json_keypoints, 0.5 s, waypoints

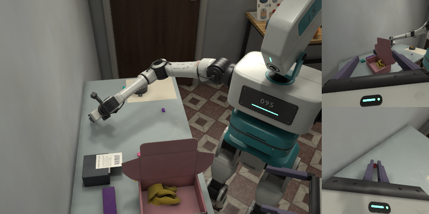R 341 -782 38, -4 -67 -74, -100 6 0, 14. L 409 129 318, 27 -96 -12, -96 -27 6, 128. Base. Camera 989 148 1085, -60 -44 -67, -60 80 0
{"right": {"points": [345.9, -701.6, 126.9, 358.1, -782.7, 37.8, 324.0, -780.6, 37.7]}, "left": {"points": [377.5, 243.6, 332.5, 338.3, 108.5, 322.6, 480.3, 149.1, 313.0]}, "base": [0.0, 0.0, 0.000]}

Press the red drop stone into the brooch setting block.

{"right": {"points": [346.3, -701.6, 137.4, 351.3, -782.2, 48.1, 331.3, -780.9, 48.0]}, "left": {"points": [377.2, 243.5, 332.3, 338.1, 108.4, 322.4, 480.1, 149.0, 312.9]}, "base": [-0.4, 0.2, -0.001]}
